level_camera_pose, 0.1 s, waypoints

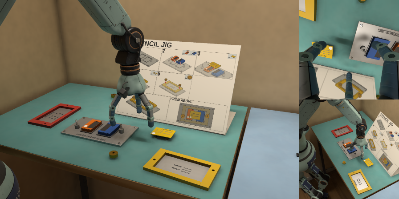R -59 396 816, 4 100 -3, -75 5 65, 122, tips 0 -69 147, 59 34 148, -59 34 147. Base. Camera 457, -1 38 93, 100 2 0
R485599454504600497425505565122t500500500i500500500m500500500 B500500500

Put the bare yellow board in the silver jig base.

R495599452506600496418508557099t500512500i489494500m511494500
